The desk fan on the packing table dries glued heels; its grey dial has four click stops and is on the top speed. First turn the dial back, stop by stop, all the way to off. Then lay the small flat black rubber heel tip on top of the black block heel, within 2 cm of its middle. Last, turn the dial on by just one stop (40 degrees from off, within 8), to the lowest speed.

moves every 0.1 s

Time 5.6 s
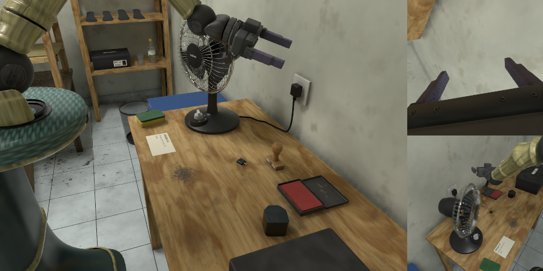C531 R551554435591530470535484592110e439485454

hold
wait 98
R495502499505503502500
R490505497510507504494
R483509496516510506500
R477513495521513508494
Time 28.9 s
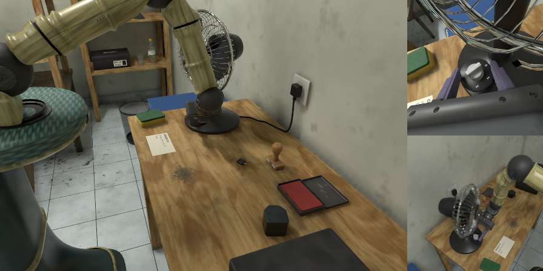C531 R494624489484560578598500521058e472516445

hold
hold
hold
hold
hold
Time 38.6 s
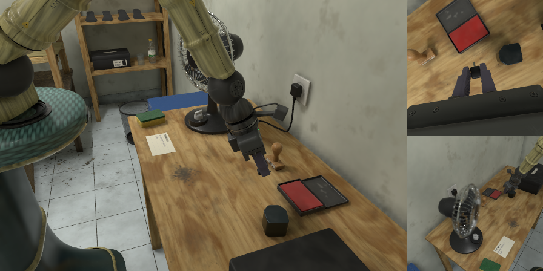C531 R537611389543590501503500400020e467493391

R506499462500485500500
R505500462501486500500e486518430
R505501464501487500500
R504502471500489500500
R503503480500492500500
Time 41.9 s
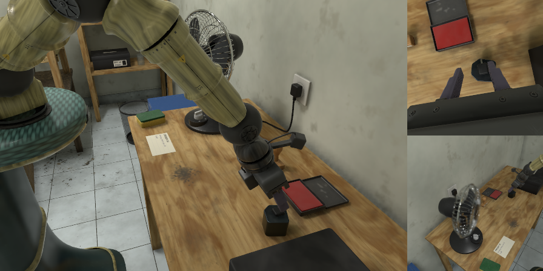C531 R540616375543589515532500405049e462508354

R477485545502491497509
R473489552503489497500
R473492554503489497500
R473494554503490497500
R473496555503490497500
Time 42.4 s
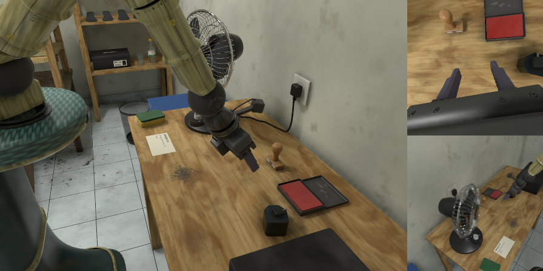C531 R525611404544585528550502413058e461495369

R473497554503490497500
R473498554503490497500
R473499554503490497500
R473499555503490497500
R473500555502490497500
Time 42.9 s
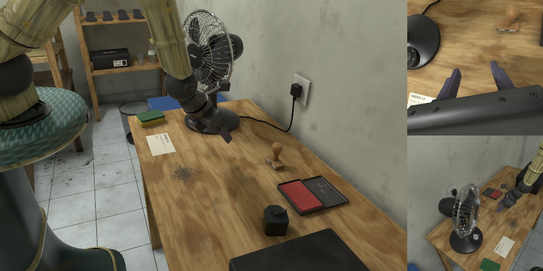C531 R510611434543581540566503425058e464489392

R474500554502490497500
R474501555503490497500
R474502555503490497500
R475504555503489497500
R476505554503489497500
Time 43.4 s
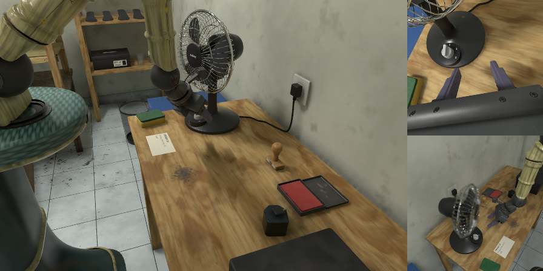C531 R496612465538576552579502439058e465491414

R479506548503490497500
R484506540503491497500
R490506529502492498500
R496506519502494498500
R499504510
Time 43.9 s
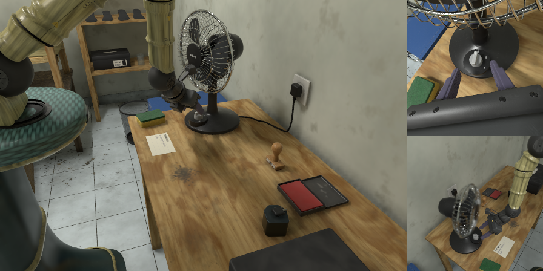C531 R490616482534572560587500451058e467497427

hold
hold
hold
R500500500
R501501501
R503506505
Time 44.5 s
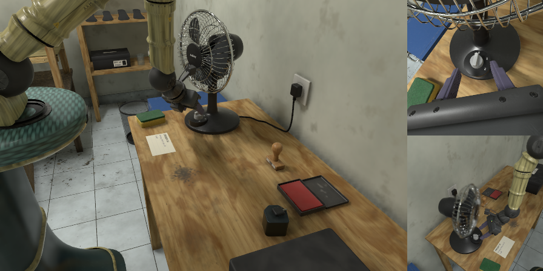C531 R491616483534572561587500451058e468497427

R506510509
R508512512
R508512512
R506511509
R505509507500499499500
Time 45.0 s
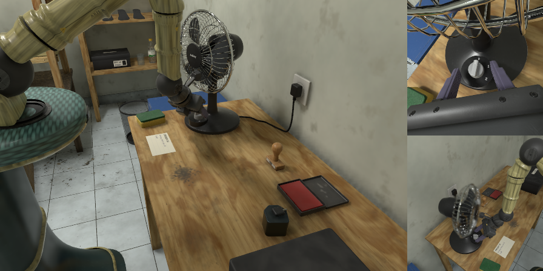C531 R494623488534572561587500451058e471504432

R504505505
R502503504500500500460
R500501502500500500460
R500500500500500500460
R500500499500500500490
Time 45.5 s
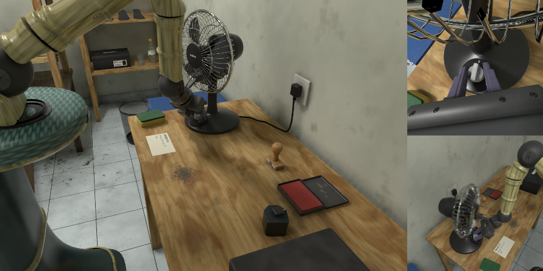C531 R495624490534572561588500452031e472506433

R500500499500501500490
R500500499500505500490
R500500499500511500500
R500500499500515500500
R500500499500518500500
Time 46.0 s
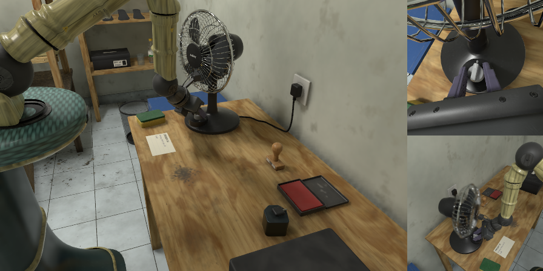C531 R495624490544571554578500437031e469505439

R500500499500519500500
R500500499499519500500
R500500500499520500500
R500500499500519500500
R500499500500518500500
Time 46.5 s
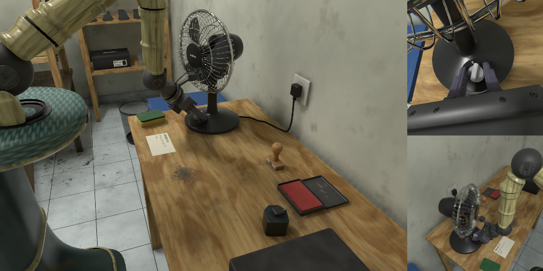C531 R496624489561572534550500413031e460505453

R500499500500515500500
R500499500500510500500
R500499500500506500500
hold
R500499500500500500527
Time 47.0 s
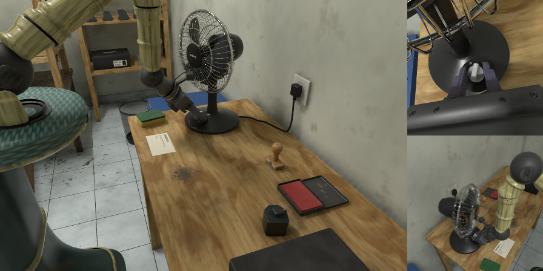C531 R496624489565572525537500407031e456505459

R500499500500500500500
hold
hold
hold
hold
R494494497
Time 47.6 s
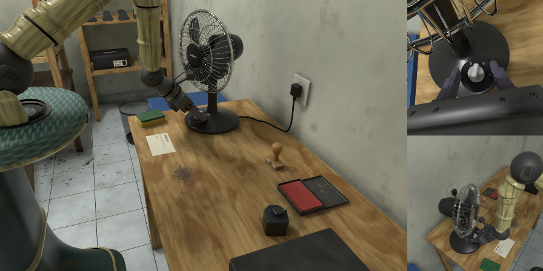C531 R496624489565572525537500407058e456505459

R488488494
R480480487499498503500
R473476481497496507526
R470475475494493512500
R469477472492491515540
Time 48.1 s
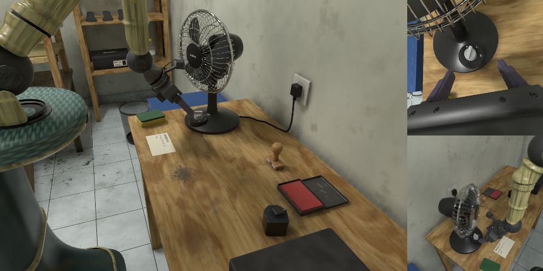C531 R483612479553581525544499410094e449490451

R472480474493492514500
R477484479495494512500
R484489486496496508500
R491492491498498504500
R496496496
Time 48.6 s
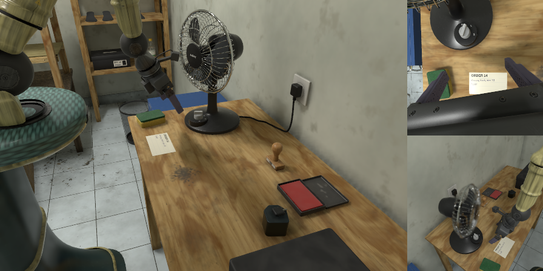C531 R473605470538590523552500414110e441477439

hold
R500500500
hold
hold
hold
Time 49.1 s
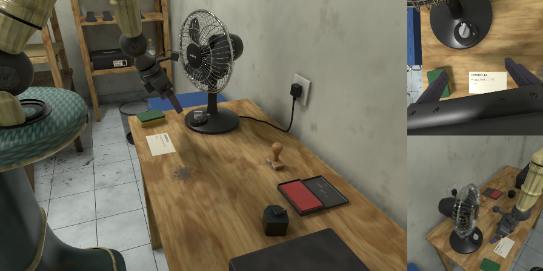C531 R473605470537590523552500414110e440477439

hold
hold
hold
hold
hold
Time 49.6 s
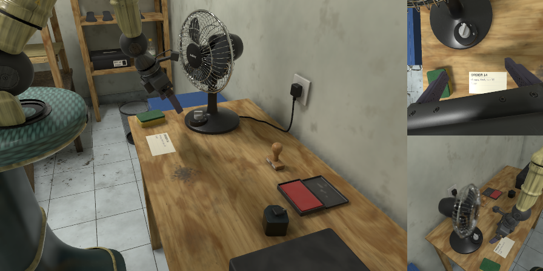C531 R473605470538590523552500414110e440477439

done
